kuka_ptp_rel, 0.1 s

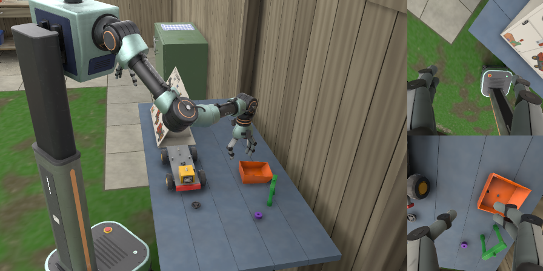R joints 1 48 82 48 -85 14, 415 -534 938, 1 0 -100, 94 -34 0, 65, tips 0 -42 145, 12 41 146, -12 40 146. L joints 20 16 88 15 -108 89, 515 332 991, 0 0 -100, 0 -100 0, 126, tips 0 75 145, 12 -74 147, -12 -74 147. Torso joints 883. Base. Camera -676 -1233 1778, 66 55 -51, 65 -75 4

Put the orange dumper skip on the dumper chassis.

R: PTP_REL {A1 -0.21, A2 0.12, A3 0.31, A4 0.09, A5 0.02, A6 0.22}
R: GRIP(66.0)
L: PTP_REL {A1 -0.11, A2 0.15, A3 0.12, A4 0.20, A5 0.02, A6 0.04}
SET_base({forward 1.2, left -13.9, turn_left 1.30})
